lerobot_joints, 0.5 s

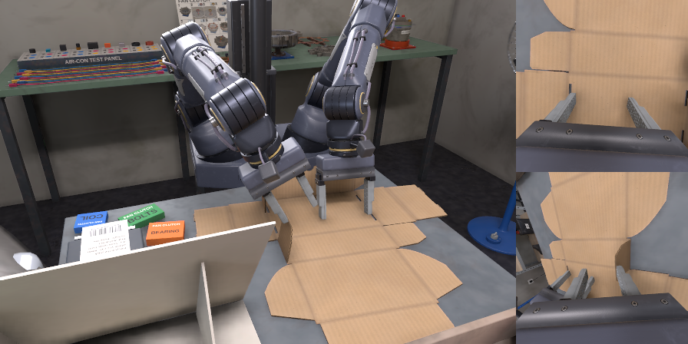R joints -8 52 -1 46 8 80 7, 634 -83 90, 1 46 -89, -1 -89 -46, 50. L joints -20 42 3 85 -34 49 38, 563 50 17, 28 -2 -96, -5 -100 0, 90. Torso joints 381. Base. Camera 1225 -289 495, -86 20 -47, 23 97 -1
{"right_j1.pos": -7.8, "right_j2.pos": 52.4, "right_j3.pos": -0.7, "right_j4.pos": 46.2, "right_j5.pos": 7.7, "right_j6.pos": 79.8, "right_j7.pos": 7.1, "right_grip.pos": 45, "left_j1.pos": -20.3, "left_j2.pos": 42.2, "left_j3.pos": 2.8, "left_j4.pos": 85.2, "left_j5.pos": -34.5, "left_j6.pos": 49.1, "left_j7.pos": 38.4, "left_grip.pos": 82, "t1.pos": 380.9, "forward.pos": 0.0, "left.pos": 0.0, "turn_left.pos": 0.0}

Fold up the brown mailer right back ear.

{"right_j1.pos": -6.7, "right_j2.pos": 54.5, "right_j3.pos": 1.6, "right_j4.pos": 50.1, "right_j5.pos": 10.7, "right_j6.pos": 73.6, "right_j7.pos": 5.7, "right_grip.pos": 31, "left_j1.pos": -19.3, "left_j2.pos": 43.8, "left_j3.pos": 2.9, "left_j4.pos": 85.9, "left_j5.pos": -34.3, "left_j6.pos": 47.9, "left_j7.pos": 37.5, "left_grip.pos": 82, "t1.pos": 379.3, "forward.pos": 0.1, "left.pos": -0.1, "turn_left.pos": 0.0}
